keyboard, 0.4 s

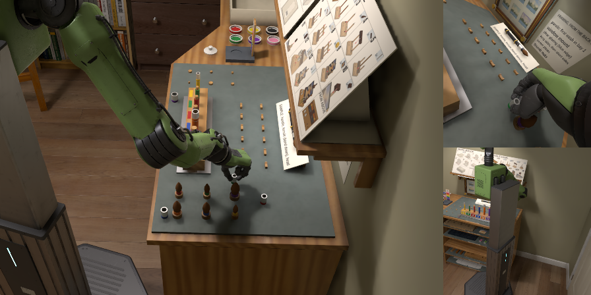R 81 1097 994, 0 100 0, 88 0 48, 9, tips 15 34 124, 24 58 125, 6 57 125, -10 42 58. Base. Camera 1972, 3 70 71, 100 -4 0

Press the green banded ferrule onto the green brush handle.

> a13 r46 w69 i1 q1 l3 x9 middle 0 -1 0 ring 0 0 -1
